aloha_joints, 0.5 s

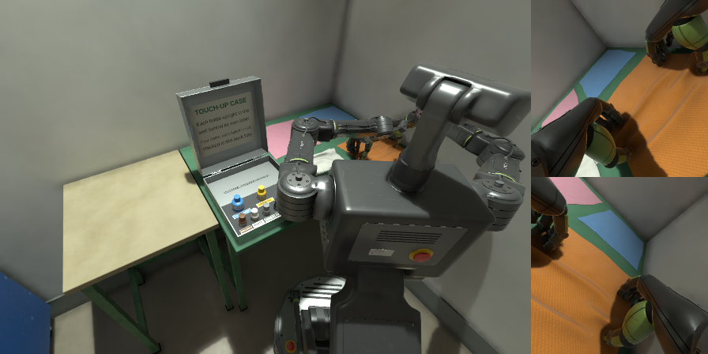R joints 78 42 -77 70 82 -55 -9, 638 -240 815, 3 -4 -100, 83 56 0, 65, tips 15 6 125, 21 86 125, 4 86 125, -13 87 122, -27 88 109. L joints 85 -3 -91 76 49 -91 95, 535 -87 815, 0 0 -100, -96 -27 0, 42, tips 14 -17 124, 21 -73 125, 4 -74 125, -12 -69 122, -27 -71 109. Torso joints 293. Base. Camera -380 262 1497, 73 5 -68, 7 -100 -1
[1.487, -0.045, -1.596, 1.331, 0.851, -1.584, 1.659, 0.44, 0.014, -0.017, 0.124, 0.021, -0.073, 0.125, 0.004, -0.074, 0.125, -0.012, -0.069, 0.122, -0.027, -0.071, 0.109, 1.363, 0.733, -1.337, 1.226, 1.435, -0.956, -0.153, 0.68, 0.015, 0.006, 0.125, 0.021, 0.086, 0.125, 0.004, 0.086, 0.125, -0.013, 0.087, 0.122, -0.027, 0.088, 0.109, 0.293, 0.000, 0.000, 0.000]

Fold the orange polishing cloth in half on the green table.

[1.480, -0.045, -1.606, 1.329, 0.842, -1.580, 1.665, 0.42, 0.015, -0.019, 0.124, 0.021, -0.074, 0.125, 0.004, -0.075, 0.125, -0.012, -0.070, 0.122, -0.027, -0.073, 0.109, 1.354, 0.734, -1.338, 1.227, 1.434, -0.945, -0.154, 0.50, 0.016, 0.018, 0.124, 0.021, 0.078, 0.125, 0.004, 0.082, 0.125, -0.013, 0.081, 0.122, -0.027, 0.081, 0.109, 0.292, 0.000, 0.000, 0.000]
